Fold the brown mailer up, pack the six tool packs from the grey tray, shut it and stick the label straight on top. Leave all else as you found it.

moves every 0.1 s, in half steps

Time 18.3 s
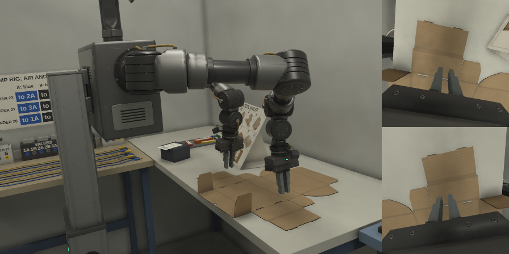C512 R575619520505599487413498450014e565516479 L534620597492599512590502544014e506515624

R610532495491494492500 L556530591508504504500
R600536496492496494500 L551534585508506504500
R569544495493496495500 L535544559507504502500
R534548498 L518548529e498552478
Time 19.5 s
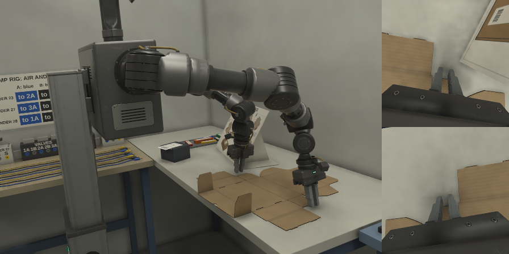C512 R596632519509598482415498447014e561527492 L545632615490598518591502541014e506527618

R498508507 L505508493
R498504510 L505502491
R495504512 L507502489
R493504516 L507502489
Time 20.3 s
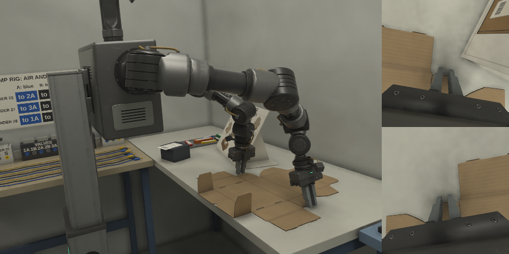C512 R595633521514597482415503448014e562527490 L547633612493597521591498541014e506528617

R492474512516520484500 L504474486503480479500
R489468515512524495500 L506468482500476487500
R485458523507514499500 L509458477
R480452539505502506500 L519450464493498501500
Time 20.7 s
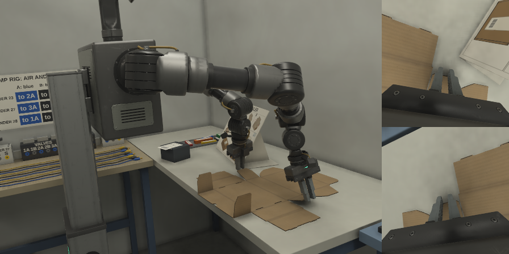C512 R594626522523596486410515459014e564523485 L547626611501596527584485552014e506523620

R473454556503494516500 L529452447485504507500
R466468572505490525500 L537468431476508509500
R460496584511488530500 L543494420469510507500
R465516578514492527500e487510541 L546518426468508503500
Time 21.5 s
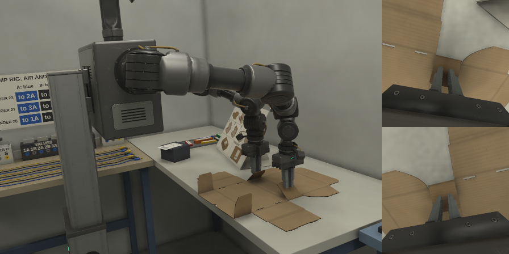C512 R581626547500600500411500454014e560525499 L560626586499600500588500547014e510528604

R490542519 L510540481
R499502508 L506502495
R500448503 L502450499
R496416493 L493414504
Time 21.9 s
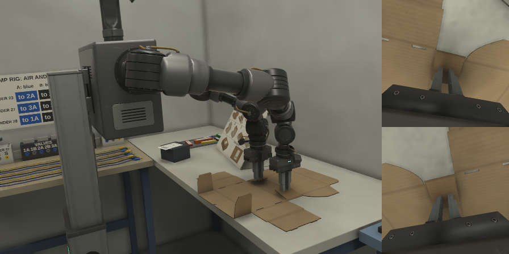C512 R580627550500600500411500453014e559526501 L562627584500600500588500547014e510529600

R487410475499500498500 L473408504501500502500
R474434449495498497500 L444434510505500503500
R464470421492498496500e521468431 L413472514507500505500e485468577
R467504397489500496500 L398502530508500506500
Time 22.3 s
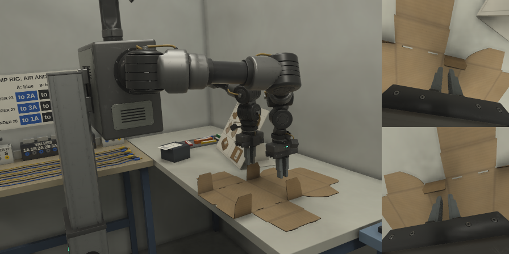C512 R575613540502600497412501453014e564516489 L551613585499600503588500547014e508518616

R483518387489498496500 L397516548509502508500
R501522388490496498500 L407522566511504507500
R517526388490496498500 L414528578509506508500
R524528390489496496500 L421528583508504506500
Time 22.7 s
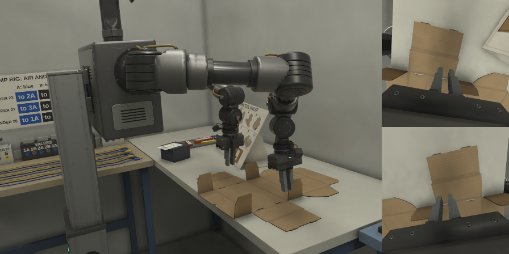C512 R575617517505599490413500451014e566517472 L532617598495599510589500545014e502519631

R526528390489494496500e499502439 L423528586508504506500
R528528392489494496500 L425530585508504506500
R526528396492496496500 L427532581508506506500e464510550
R521538415493496498500 L441538564508504506500
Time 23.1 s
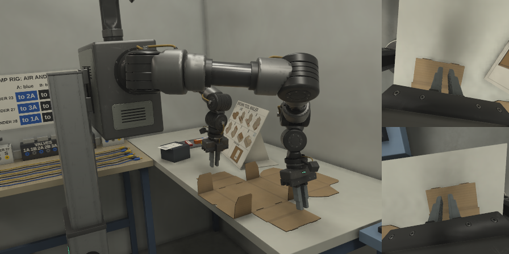C512 R581624494508598483415499448014e565518459 L516624615491598516591502542014e493521645

R513546450496498498500 L467546535505502503500
R505542478 L486542517
R502522493499500498500
R500506500 L500506503
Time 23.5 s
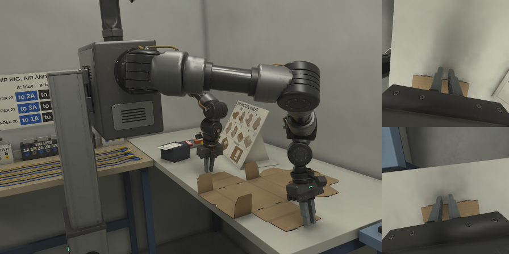C512 R583631487509598482415498447014e564523456 L512631621490598518591502541014e491526646

hold
hold
hold
hold
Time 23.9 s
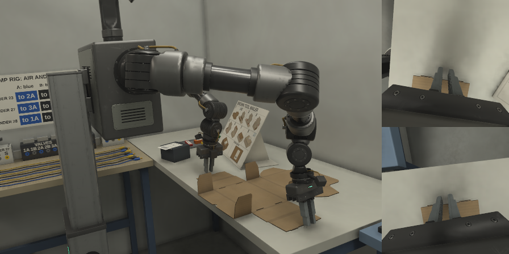C512 R582631487510598481415498447014e564523456 L511631620490598518591502541014e491526646

R496506495 L499506493
R492512494 L498512488
R492512496 L500512487
R494506502 L502506490
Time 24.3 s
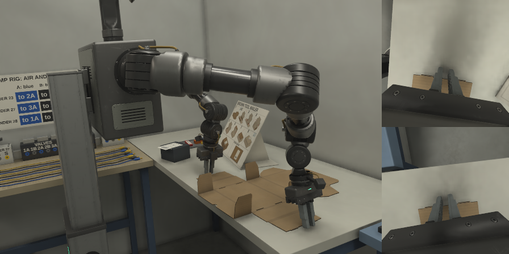C512 R581633487510598481415498447014e564524456 L512633619490598518591502541014e492528645

R495502509 L505502491
R493502514 L505500491
R491502518 L505500488
R490500516502500499500 L505500488500502497500
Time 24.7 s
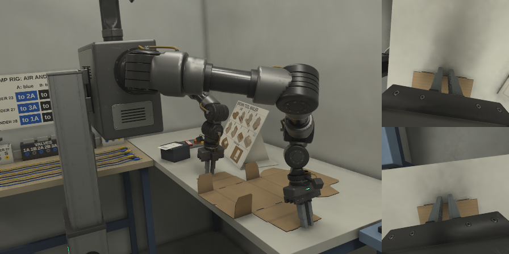C512 R581633488510598481415499447014e564524457 L512633617490598519591502541014e493528643

R493494514508500488500 L505492488506502485500
R493484514515502477500 L505484488510498474500
R492476512516514479500 L504476486508486475500
R489472512514524489500e499484480 L502470483502474483500
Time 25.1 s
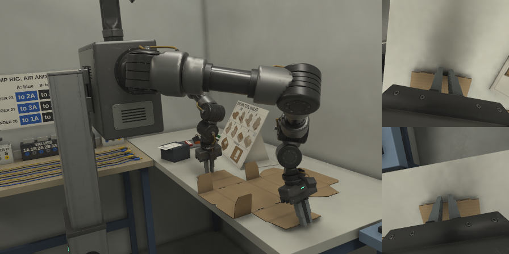C512 R580630488521597486413512452014e563523452 L512631617500597526589488544014e493528643

R490462519510520497500 L508460478497480490500e512464495
R487450531 L516452472e524442483
R480446548 L526446456496498498500e531440469
R471450560 L531450441e536446455
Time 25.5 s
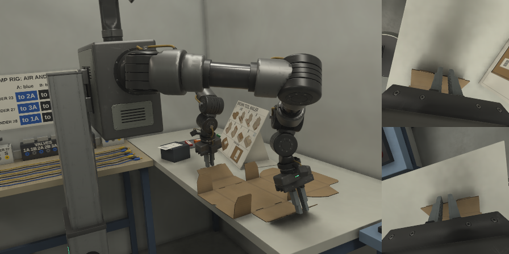C512 R578621492523596486410515460014e564517453 L514621613501596526584485552014e497518640

R466468572509500505500 L538466430491500495500e532458453
R471490563512500508500 L533488439488502495500e518476472
R497502513500500510500 L510500490491500505500
R524506460489500512500 L481506544497498515500
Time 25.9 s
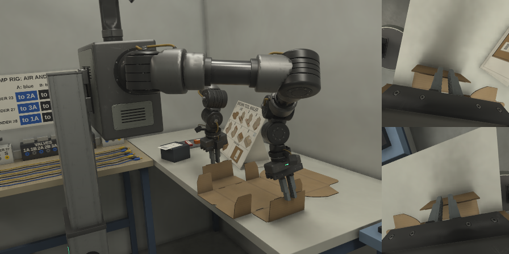C512 R573616501518598489409513460014e565515458 L519616603501598522585487552014e501512634

R533512436487500513500 L466514566497498518500
R530516442491500515500 L467518561493500516500e463514556
R520502461497494513500 L479502538490508510500e467508548
R503486485503486510540 L496486511488514502500e475490536
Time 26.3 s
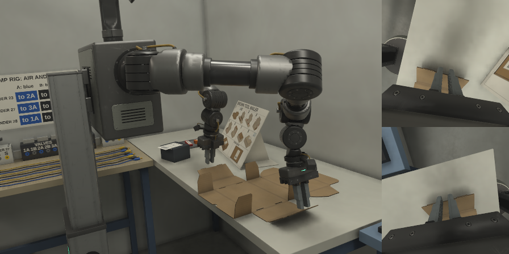C512 R579619490510598483409502459014e564515453 L513619615491598518585498552014e495514644

R467486501511488507540 L517488470482510494500e487490519
R428498507515496509540 L532498435477504488540
R405504511519500510540 L542504416477500488540
R401510512519500510540e487512456 L543510410484500493540
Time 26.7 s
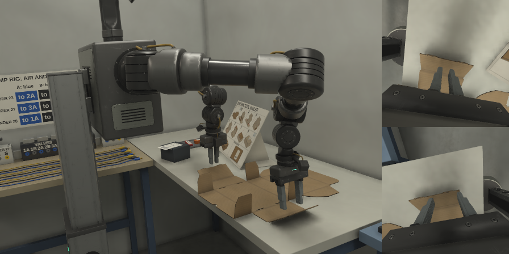C512 R569617491505599491412500453055e563515445 L518617607497600505588500547016e494515645

R403518517515500509528 L547512409492500496540
R408530524 L548514407497500497540
R416536533504500502500 L548518407499500498540
R426536540 L548516407499500498540e543520405
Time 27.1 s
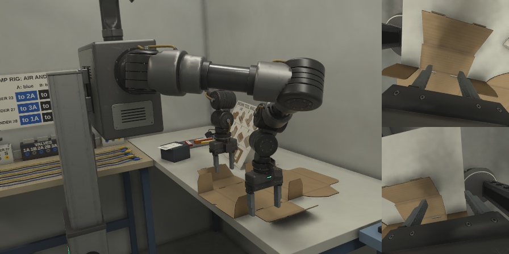C512 R548623495500600500412500453090e562521446 L529620585499600500588501547069e502520630

R445528543 L546516408500500500540e538516401
R462516539 L546518411500500500526e533518398
R481508524 L544524412
L541528417
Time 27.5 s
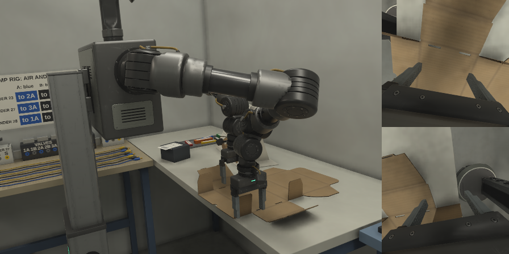C512 R539627503500600500412500453090e563527455 L537624569499600500588501547110e509524609

L535528432
L525522451
L514512476500500497500
R500498503
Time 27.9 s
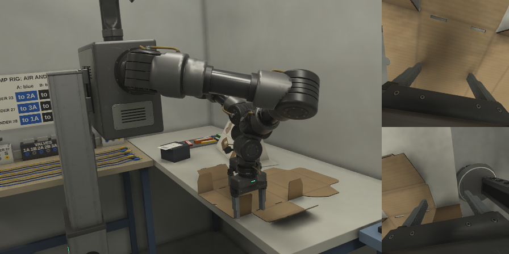C512 R539627503500600500412500453090e563527455 L544629555499600500588501547110e510528595

L500500503
L498500501
hold
R496500508 L500506500
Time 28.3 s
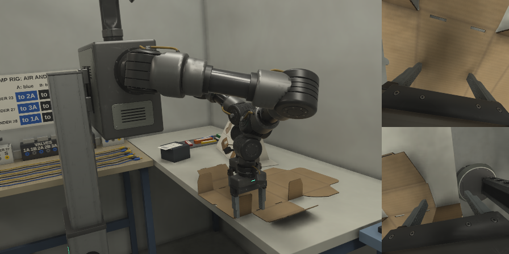C512 R539627503500600500412500453090e563527455 L544629555500600500588500547110e510528596

R489496525 L503518503
R482494541 L502524506
R480494545 L499522506
R488496536 L500518503
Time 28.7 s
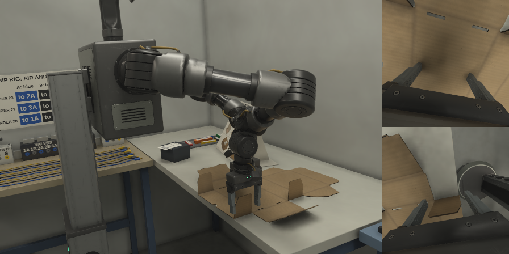C512 R536626510500600500412500453090e564528463 L544633556500600500588500547109e510531595

R502498522 L500520500
R512500511 L500522500
R516500507 L498524501
R518494509
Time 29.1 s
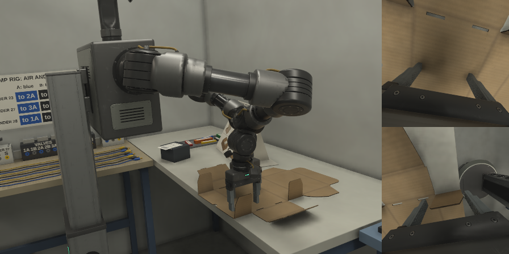C512 R537625513500600500412500453090e564527466 L544633556500600500588500547109e510532594

R516482507e505476506
R520472509
R529466513
R538466518
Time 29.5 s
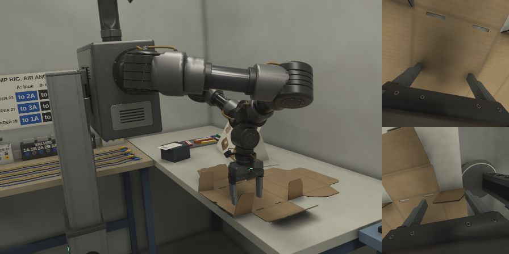C512 R540620515500600500412500453091e565522467 L544633556500600500588500547109e510532594

R546468522
R553474527
R559480531
R564490533
